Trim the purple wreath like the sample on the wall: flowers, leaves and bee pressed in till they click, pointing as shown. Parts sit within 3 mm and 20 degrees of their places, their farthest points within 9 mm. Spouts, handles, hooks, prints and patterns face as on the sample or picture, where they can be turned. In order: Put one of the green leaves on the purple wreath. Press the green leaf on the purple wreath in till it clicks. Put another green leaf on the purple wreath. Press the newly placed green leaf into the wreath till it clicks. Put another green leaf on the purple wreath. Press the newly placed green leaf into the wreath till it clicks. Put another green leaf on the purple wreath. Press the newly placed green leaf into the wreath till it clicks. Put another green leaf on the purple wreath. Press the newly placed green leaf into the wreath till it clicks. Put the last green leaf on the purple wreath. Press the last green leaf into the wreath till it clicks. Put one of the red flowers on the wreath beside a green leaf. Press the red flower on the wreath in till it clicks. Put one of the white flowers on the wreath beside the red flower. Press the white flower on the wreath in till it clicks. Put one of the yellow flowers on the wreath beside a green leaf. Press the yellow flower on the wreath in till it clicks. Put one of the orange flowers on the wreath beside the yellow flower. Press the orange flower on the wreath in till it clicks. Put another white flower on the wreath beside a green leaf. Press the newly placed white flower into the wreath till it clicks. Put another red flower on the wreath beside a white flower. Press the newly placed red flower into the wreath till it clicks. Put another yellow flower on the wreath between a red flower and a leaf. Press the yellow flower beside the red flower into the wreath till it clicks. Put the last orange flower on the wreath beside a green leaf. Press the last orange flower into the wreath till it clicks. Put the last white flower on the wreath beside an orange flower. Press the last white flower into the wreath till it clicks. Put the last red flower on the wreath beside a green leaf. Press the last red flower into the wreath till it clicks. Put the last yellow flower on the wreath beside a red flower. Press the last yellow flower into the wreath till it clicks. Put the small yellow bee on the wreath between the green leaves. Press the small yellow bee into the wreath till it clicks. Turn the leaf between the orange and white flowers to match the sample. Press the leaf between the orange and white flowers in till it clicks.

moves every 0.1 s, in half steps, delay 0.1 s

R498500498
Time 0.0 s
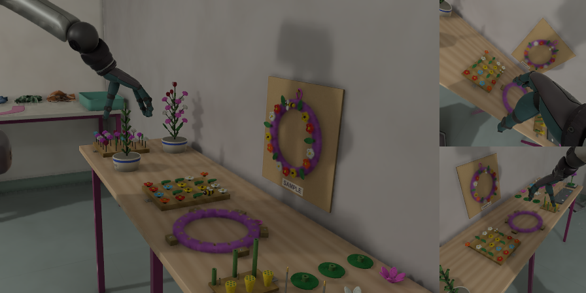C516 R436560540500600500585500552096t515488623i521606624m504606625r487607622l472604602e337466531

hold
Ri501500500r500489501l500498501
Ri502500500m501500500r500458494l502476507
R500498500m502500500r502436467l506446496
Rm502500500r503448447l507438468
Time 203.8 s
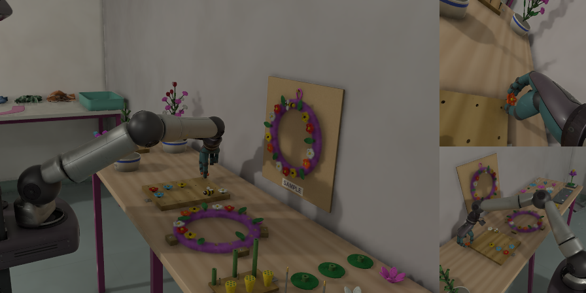C516 R490634629500600500486500599024t515528624i524566626m506568625r490541563l479539557e451568528

R498464500m500494498r500500497l500500498
R500454496r500501497l500500498
R500446482500502500500
R503444462500504500500r500501497l500501498
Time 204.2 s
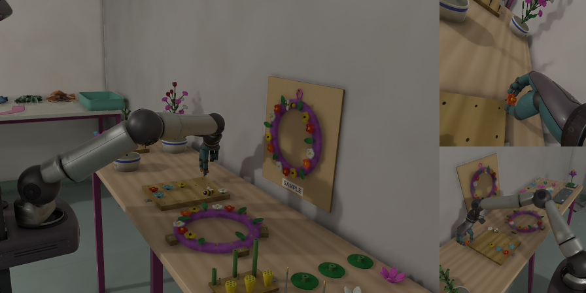C516 R490630629500600500486500599024t515528624i524565625m506568625r490541559l479540554e450566528

R505448432500508500500
R508456406500510500500
R508468380500512500500r500501499l500501499
R511478362500512500500e460472395
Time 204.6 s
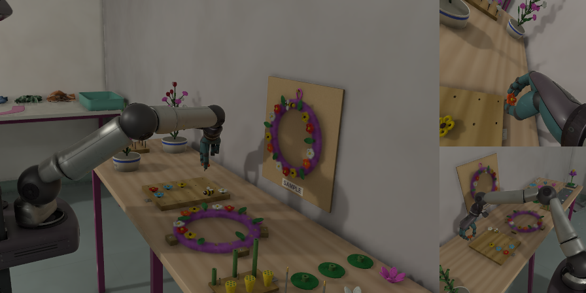C516 R491622621500600500489500599024t515528624i524565625m506568625r490542557l478541552e446561522

R511486352500514500500e456478391
R513494348500514500500
R513496346500514500500
R511500346498514500500
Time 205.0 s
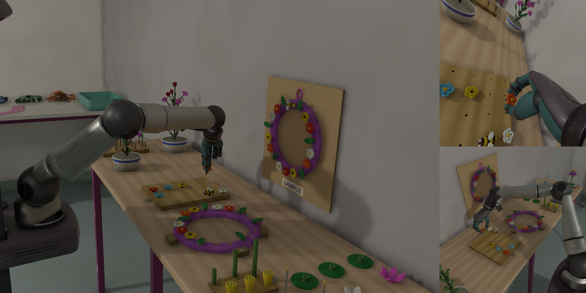C516 R493619602500600501496499600024t515528624i524565625m506568625r490542556l478542551e440557505

R511498346498514502500
R511500346498514502500
R511498348500514502500
R511500348500514500500
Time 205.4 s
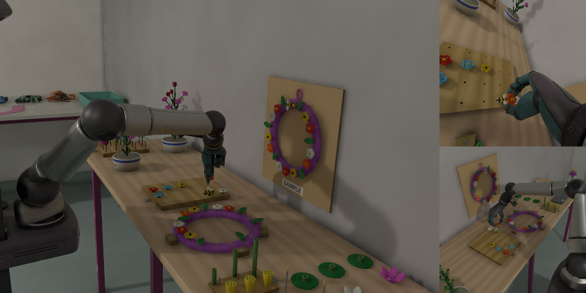C516 R495619575500600500504500600024t515528624i524565625m506568625r490542556l478542551e431555491

R511500348500514500500e445506429
R513500346500514500500e447510433
R513498346500516500500e451514439
R513498346500516500500
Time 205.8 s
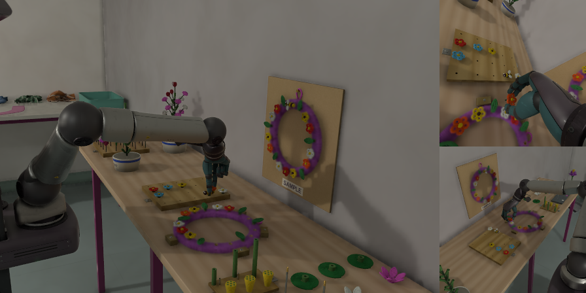C516 R497619551500600501512499599024t515528624i524565625m506568625r490542556l478542551e422555479

R511498348498516500500
R509502348498514500500
R511506348498514500500
R511510348500514500500
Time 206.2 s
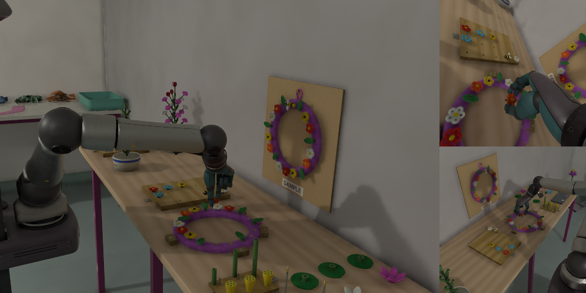C516 R500619527500600500521499598024t515528624i524565625m506568625r490542556l478542551e414557471

R511512358500514500500
R508516372500512500500
R506520398498510500500
R506522422
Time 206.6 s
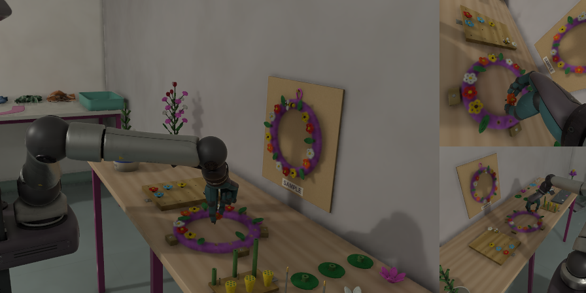C516 R501621506500600501527499596024t515528624i524565625m506568625r490542556l478542551e410561465

R503516452498504500500e498520484
hold
R498502492
hold
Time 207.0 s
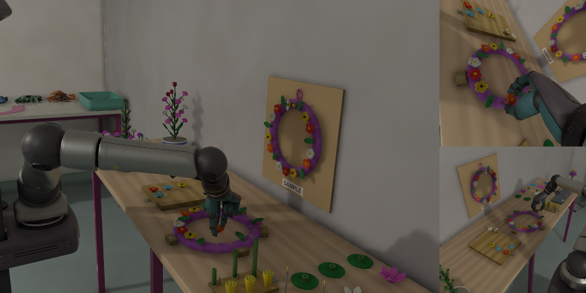C516 R502624494500600500531500595024t515528624i524565625m506568625r490542556l478542551e410564462

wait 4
R498498504
hold
hold
hold
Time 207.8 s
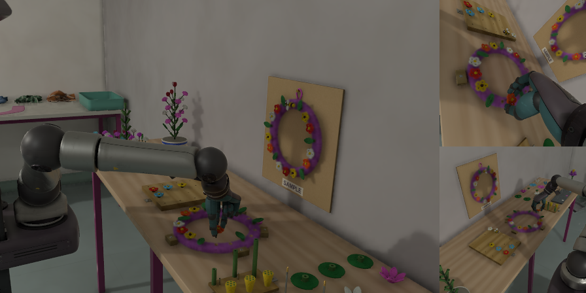C516 R502624494500600500531500595024t515528624i524565625m506568625r490542556l478542551e410564462

hold
R496508502
R494518504
R494524504
R494524504
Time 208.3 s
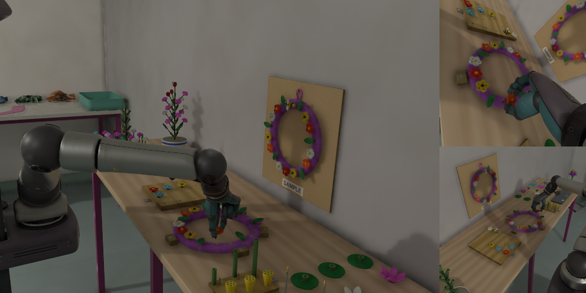C516 R502626494500600500531500595024t515528624i524565625m506568625r490542556l478542551e410565462

R496522502
R498520502
hold
hold
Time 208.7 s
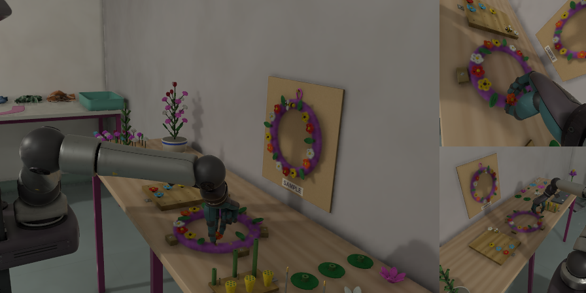C516 R502629494500600500531500595024t515528624i524565625m506568625r490542556l478542551e409566461

hold
R498496502
R496488502
R496484502
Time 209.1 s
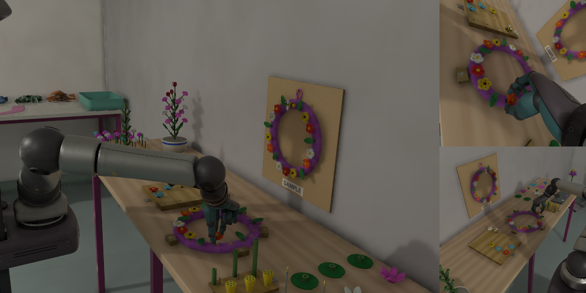C516 R502629494500600500531500595023t515527624i524564625m506567625r490542556l478542551e410566461

R494486504
R494494502
R496504502
R498512502
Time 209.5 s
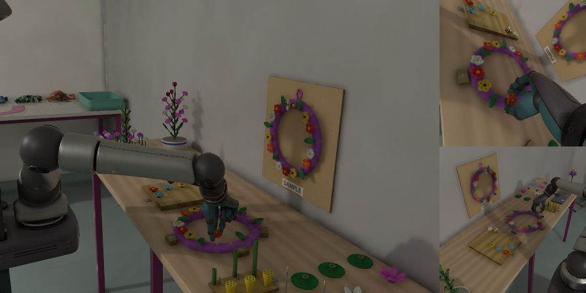C516 R501628494500600500531500595023t515527624i524564625m506568625r490542556l478542551e409565461

R498514502
R498512502
hold
hold
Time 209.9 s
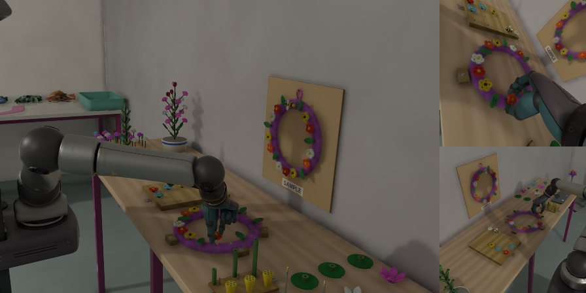C516 R501629495500600500531500595023t515528624i524564625m506568625r490542556l478542551e409565461

hold
R498494502
R498486500
R502484500
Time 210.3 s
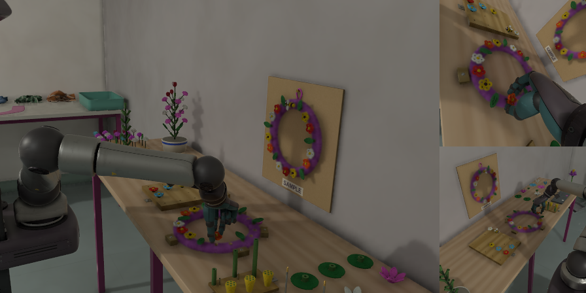C516 R501629494500600500531500595023t515528624i524563625m506568625r490542556l478542551e409565461

R506486498
R506496498
R504504500
R500512500
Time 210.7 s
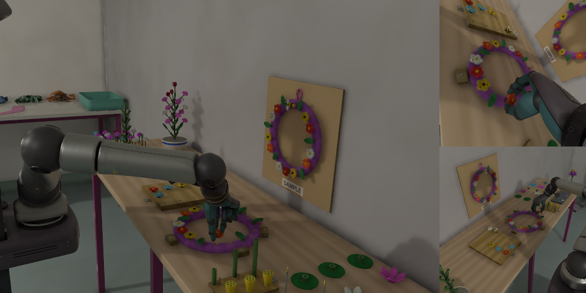C516 R502628494500600500531500595023t516528624i524563625m506568625r490542556l478542551e410565462

R498514500
hold
R498506500
hold
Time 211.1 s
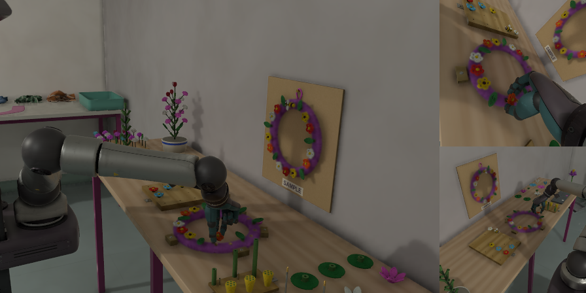C516 R502629494500600500531500595023t516528624i524563625m506568625r490542556l478542551e410566461

hold
R498504502
R498506502
hold
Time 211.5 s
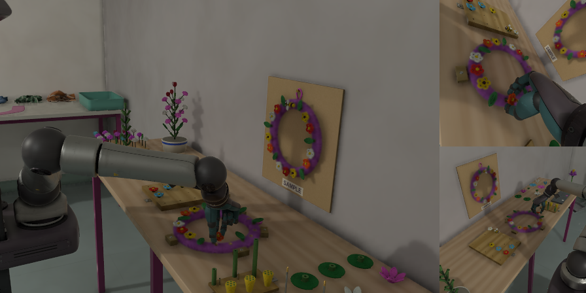C516 R502629494500600500531500595022t516528624i523563625m506568625r490542556l478542551e410566461

Rt500512497i499497500m501494499r500501499
hold
hold
hold
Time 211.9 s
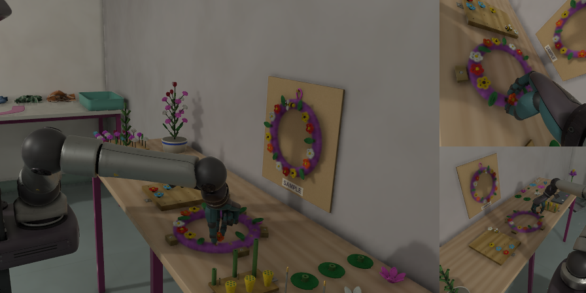C516 R502630494500600500531500595022t515528624i523562625m507569626r490543556l478542551e410566461

hold
R498490502
R498478502
R498468502
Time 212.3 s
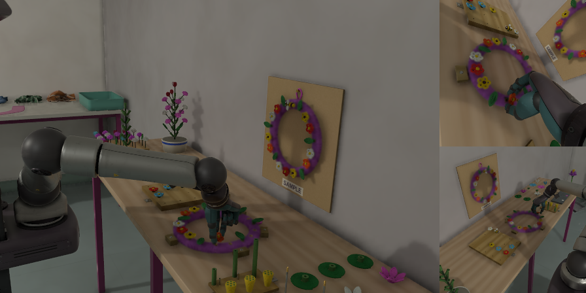C516 R502630494500600500531500595022t515528624i523562625m507569626r490543556l478542551e410566461

R498464500
R498474500i500499499m499492497
hold
hold
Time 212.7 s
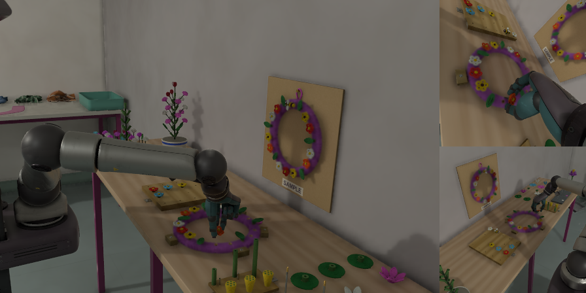C516 R502625494500600500531500595022t515529624i523562625m507569626r490543556l478542551e410564462

R498496502
hold
hold
R496500502494498488500
R492504504489496474500
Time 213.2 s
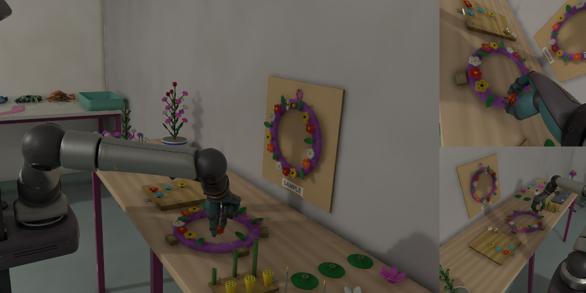C516 R502625494500600500531500595022t515529624i523562625m506569625r490543556l478542551e410564462

R490506504485494464500
R490508504483494460500
R490508504483494458500t500507498i500501500m500493498e436486485
R490508506483494458500e436490485
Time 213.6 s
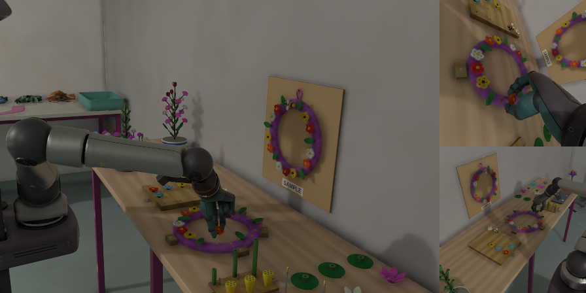C516 R502626494518598492528502596022t516529624i523562625m506569625r490543556l478542551e403561461

R490508506483494458500
R490510504483494458500t499504499m500495498r500499501
R492510504481494458500i500499500m500496499r500499502l501499501
R492512504483494460500r500499503l501499502
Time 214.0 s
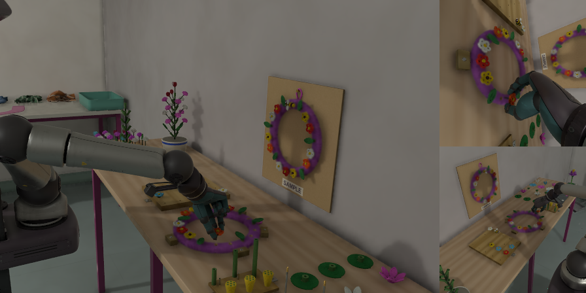C516 R502627495538591485526505596023t516528624i523563625m507569625r490543556l478542551e393560459

R494514504487494470500
R494518502
R498520502i500499500m500495498
R498520502500500498500t499506499i500498500m500494498
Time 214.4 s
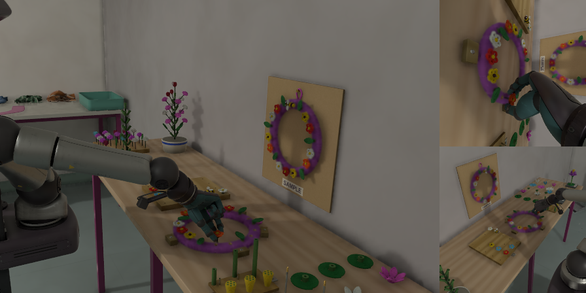C516 R501629495554581480524508597023t515528624i523563625m507569626r490542559l479541553e387560458

R500514502t500507499r500500499l500501499
Rt501509498i500498499r499501498
Rt501507498i500497499m499497499l500501498
R498502500t501507498m499496499
